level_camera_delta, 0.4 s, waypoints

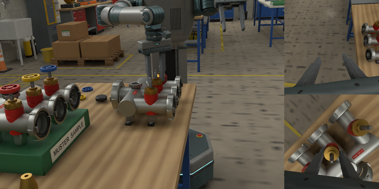R 34 372 1235, 0 100 1, -91 0 -42, 48. L 390 202 1384, -2 79 -61, -100 0 4, 70. Base. Camera 513, -2 33 94, 100 6 0

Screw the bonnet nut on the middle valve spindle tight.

R499500499499618500494 L500500500 B500500500
